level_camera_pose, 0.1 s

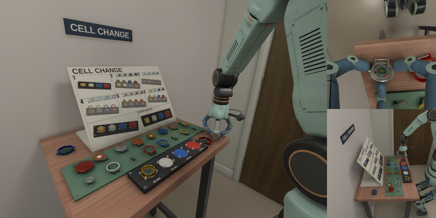R 239 313 594, 0 100 0, -99 0 -15, 46, tips 0 -31 132, 27 16 133, -27 15 133. Base. Camera 1179, 1 31 95, 100 -3 0
R560578399500600500401500485046t500500500i500500500m500500500 B500500500

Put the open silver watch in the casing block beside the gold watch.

R560578399500600501401500485040t500504501i496497500m505498500
